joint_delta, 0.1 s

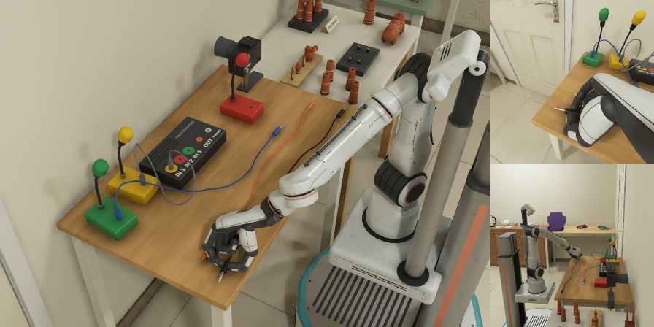R joints -61 -6 128 -58 24 103, 358 484 9, -4 50 -87, 100 9 0, 0, tips 25 51 154, 26 80 155, 9 61 95, -14 57 85, -30 57 77. Torso joints 246. Base. Camera -146 1281 1266, 35 -64 -69, -88 -48 0

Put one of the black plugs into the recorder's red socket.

R500488490538516450501t500504499i500496499m500500496r500501496l500501497 B500500500
